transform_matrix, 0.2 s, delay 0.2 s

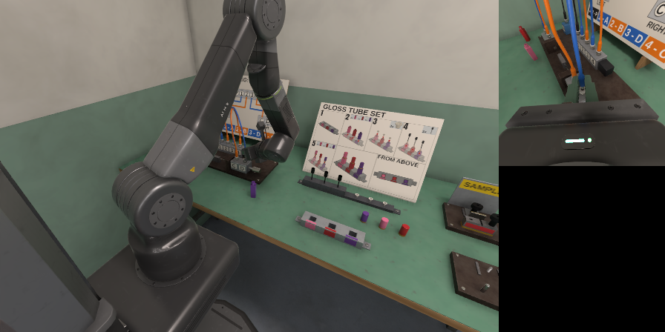R 549 75 112, 40 80 -45, 89 -45 0, 10. Base. Camera -140 -344 562, 72 43 -54, 50 -87 -2
matrix: 0.205 0.892 0.403 0.549 0.401 -0.452 0.797 0.075 0.893 -0.002 -0.451 0.112; gripper: 0.010
base: 0.000 0.000 0.000

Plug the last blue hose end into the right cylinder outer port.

matrix: 0.192 0.892 0.409 0.549 0.385 -0.452 0.805 0.077 0.903 0.003 -0.430 0.103; gripper: 0.000
